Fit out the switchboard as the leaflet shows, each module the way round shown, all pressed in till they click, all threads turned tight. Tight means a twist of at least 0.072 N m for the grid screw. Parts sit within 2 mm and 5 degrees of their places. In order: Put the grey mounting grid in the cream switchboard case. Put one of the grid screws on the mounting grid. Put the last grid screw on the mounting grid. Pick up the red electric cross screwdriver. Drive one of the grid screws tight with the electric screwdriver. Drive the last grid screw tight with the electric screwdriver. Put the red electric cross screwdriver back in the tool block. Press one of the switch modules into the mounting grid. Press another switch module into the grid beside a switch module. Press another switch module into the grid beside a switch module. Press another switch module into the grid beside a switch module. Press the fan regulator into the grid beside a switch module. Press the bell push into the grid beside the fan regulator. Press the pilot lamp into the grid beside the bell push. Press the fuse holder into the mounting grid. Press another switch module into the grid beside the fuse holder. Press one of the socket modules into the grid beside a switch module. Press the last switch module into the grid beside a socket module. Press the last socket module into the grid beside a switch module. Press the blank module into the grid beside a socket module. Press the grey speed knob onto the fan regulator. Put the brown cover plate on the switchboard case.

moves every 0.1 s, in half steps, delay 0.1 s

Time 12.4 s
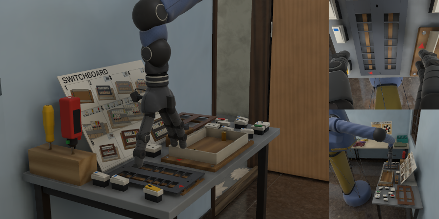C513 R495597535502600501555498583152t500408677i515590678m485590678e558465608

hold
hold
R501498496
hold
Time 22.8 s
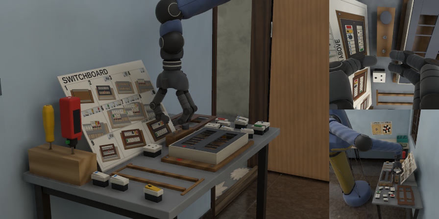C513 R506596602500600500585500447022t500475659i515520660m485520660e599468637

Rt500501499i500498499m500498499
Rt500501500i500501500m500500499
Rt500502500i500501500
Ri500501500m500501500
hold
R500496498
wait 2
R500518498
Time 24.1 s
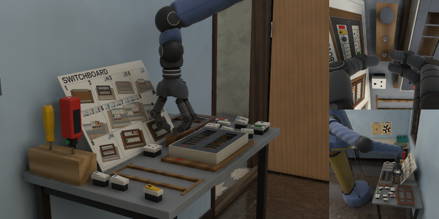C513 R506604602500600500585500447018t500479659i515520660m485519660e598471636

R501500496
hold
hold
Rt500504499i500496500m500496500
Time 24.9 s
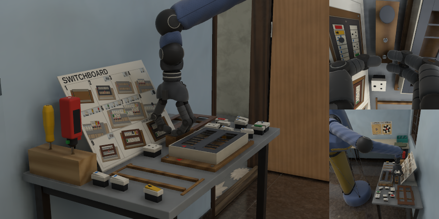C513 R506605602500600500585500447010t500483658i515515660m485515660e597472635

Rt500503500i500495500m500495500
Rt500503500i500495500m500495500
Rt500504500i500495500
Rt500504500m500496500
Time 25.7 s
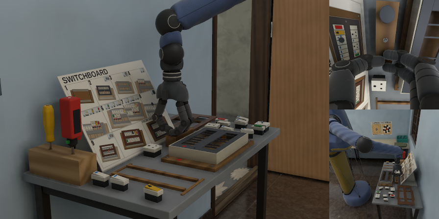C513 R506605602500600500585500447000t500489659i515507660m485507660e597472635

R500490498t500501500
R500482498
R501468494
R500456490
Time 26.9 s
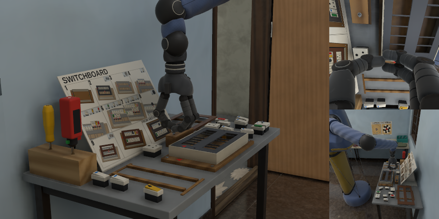C513 R509595573500600501585501447000t500490658i515506660m485506660e591470632

R556504447
R548514464
R529524480
R515530489
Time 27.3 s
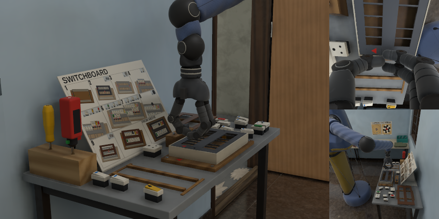C513 R519597564499600501585501447000t500490658i515506660m485506660e592473633

R505520495
hold
R500496498
hold
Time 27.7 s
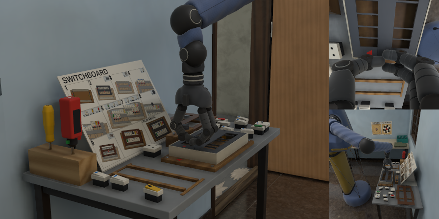C513 R521601563500600500585500447000t500490658i515506660m485506660e593476632

R500496502
R493496519t500498500i500503500m500503500
R484496541t500492500i500509500m500509500
R474494566t500489500i500513500m500513500e514482511
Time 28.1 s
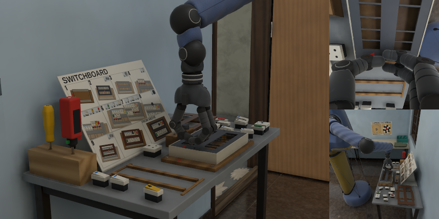C513 R520601565500600500585500447000t500490658i515506660m485507660e593476633

R470494583i500511500
R467492589i500507500
R468494591
R467492589
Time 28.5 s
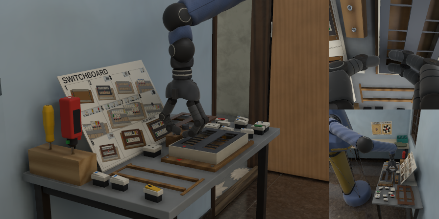C513 R513600584500600500585500447017t500480658i515519660m485519660e597472635

R470492581
R477492562
R484494543
R491496519
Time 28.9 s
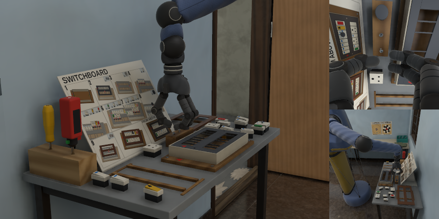C513 R507599600500600500585499447018t500479658i515519660m485519660e598470637

hold
hold
hold
R504512493
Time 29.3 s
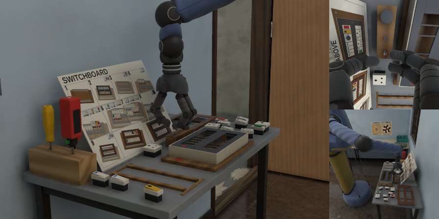C513 R506599602500600500585500447018t500479658i515519660m485519660e598469637

R503526488
R502528490
R501520496e493508494
hold
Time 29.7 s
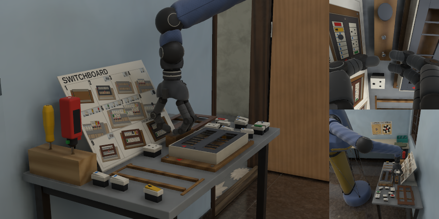C513 R506604601500600500585500447018t500479658i515519660m485519660e597472635

R500500498
hold
hold
Rt500505500i500496500m500496500
Rt500506500i500495500m500495500
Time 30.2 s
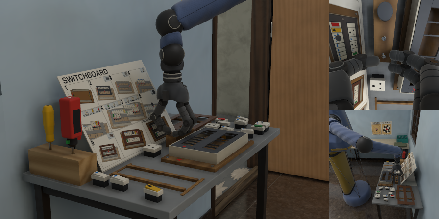C513 R506606601500600500585500447018t500479658i515519660m485519660e597472635

Ri500495500
Rt500504500i500495500m500495500
Ri500495500m500495500
Rt500503500i500495500m500495500
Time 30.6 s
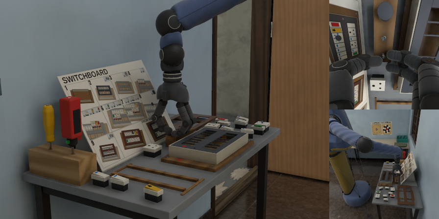C513 R506606601500600500585500447006t500485658i515514660m485514660e597472635

Rt500503500i500495500m500495500
Rt500504500i500495500m500495500
Rt500499500i500499500m500499500
Rt500499499i500500499
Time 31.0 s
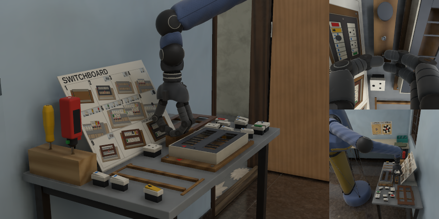C513 R506606601500600500585500447000t500488659i515509661m485508660e597472635

R502496500
Rt500502499i500498499m500499499
R500496500
R500496500m500499500
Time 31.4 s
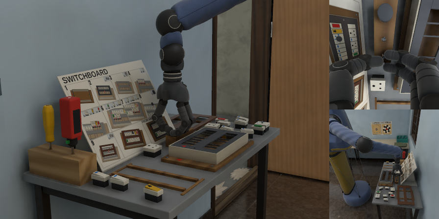C513 R506605601500600500585500447000t500487658i515509660m485508660e597472635

R502496500
hold
hold
R500498498
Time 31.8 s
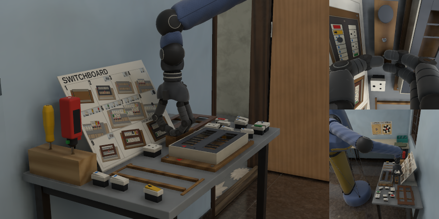C513 R506605602500600500585500447000t500488658i515509660m485508660e597472636

hold
hold
hold
R500498500
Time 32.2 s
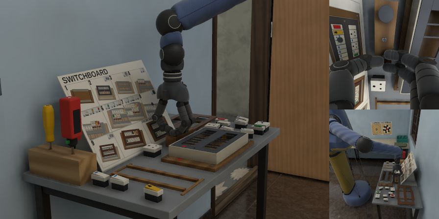C513 R506605602500600500585500447000t500488658i515509660m485508660e597472635

hold
hold
hold
Ri500499500
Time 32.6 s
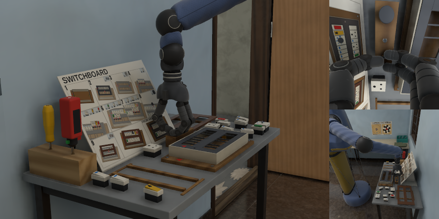C513 R506605602500600500585500447000t500488658i515509660m485508660e597472635

Rt500500501i500499500
Rt500498500i500502500m500502500
Rt500497500i500503500m500503500
Rt500495500i500505500m500505500
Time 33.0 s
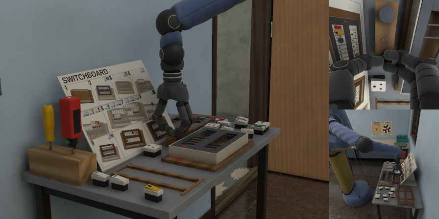C513 R506605602500600500585500447000t500487658i515509660m485509660e597472635

Rt500492500i500509500m500510500
Rt500494500i500508500
hold
hold
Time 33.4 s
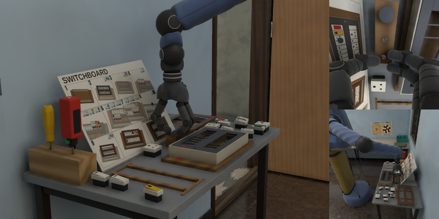C513 R506606602500600500585500447014t500480658i515517660m485516660e597472635

hold
Rm500501500
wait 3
R501496496
hold
R501496496
hold
hold
R499498496
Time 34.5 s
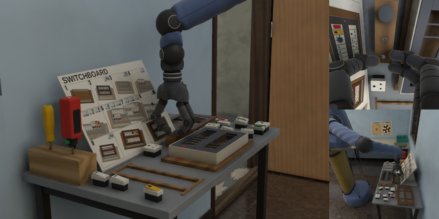C513 R506605602500600500585500447018t500479658i515519660m485520660e597472635

hold
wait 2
Rt500505500i500495500m500495500
hold
Ri500495500
